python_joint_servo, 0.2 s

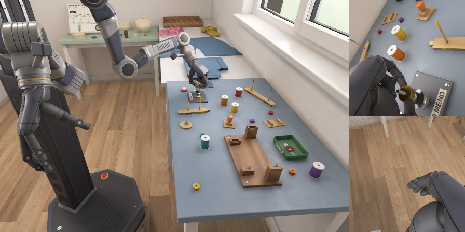R joints -76 39 86 140 -54 -97 64, 347 -274 255, 52 20 -83, -15 -94 -32, 96, tips 15 -12 123, 21 106 124, 4 106 125, -13 107 122, -28 104 102. L joints 38 18 17 82 29 -84 -67, 413 456 57, 0 0 -100, -98 22 0, 11, tips 17 -29 107, 18 -64 108, 6 -44 63, -10 -43 56, -22 -42 51. Torso joints 652. Base. Camera 713 -522 591, -33 75 -57, 92 40 -1
right.servo_j([-1.332, 0.677, 1.509, 2.449, -0.947, -1.694, 1.110])
right.gripper.move(0.096)
right.move_thumb(0.015, -0.012, 0.123)
right.move_index(0.021, 0.106, 0.124)
right.move_middle(0.004, 0.106, 0.125)
right.move_ring(-0.013, 0.107, 0.122)
right.move_little(-0.028, 0.104, 0.102)
left.servo_j([0.668, 0.307, 0.301, 1.425, 0.503, -1.464, -1.178])
left.gripper.move(0.011)
left.move_thumb(0.017, -0.029, 0.107)
left.move_index(0.018, -0.064, 0.108)
left.move_middle(0.006, -0.044, 0.063)
left.move_ring(-0.010, -0.043, 0.056)
left.move_little(-0.022, -0.042, 0.051)
torso.move(0.652)
base.move(0.000, 0.000, 0.000)

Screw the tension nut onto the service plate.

right.servo_j([-1.331, 0.678, 1.508, 2.449, -0.948, -1.694, 1.110])
left.servo_j([0.759, 0.484, 0.231, 1.186, 0.539, -1.700, -1.601])
left.gripper.move(0.000)
left.move_thumb(0.018, -0.041, 0.102)
left.move_index(0.020, -0.053, 0.102)
left.move_middle(0.007, -0.044, 0.063)
left.move_ring(-0.011, -0.043, 0.056)
left.move_little(-0.021, -0.041, 0.051)
